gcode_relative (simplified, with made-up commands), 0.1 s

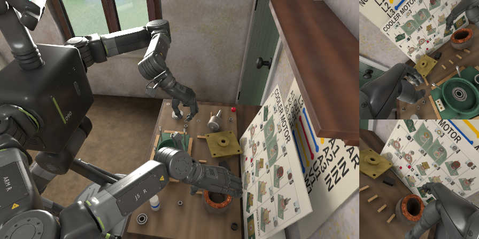R 579 -173 100, 8 2 -100, 96 27 8, 96, tips 15 -21 119, 21 113 120, 4 114 121, -12 114 117, -28 108 100. L 452 78 152, 0 0 -100, -100 2 0, 16, tips 15 -31 124, 24 -62 125, 6 -62 125, -10 -40 66, -21 -39 60. Base. Camera 546 -530 744, -13 70 -70, 99 15 -3

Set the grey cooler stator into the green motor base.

T1 G91 G1 X0.3 Y0.4 Z-2.5
T1 M100 (thumb) 0.0 1.2 0.3
T2 G91 G1 X11.6 Y19.9 Z5.4 A0.1 B-0.1 C-2.0 S15.7
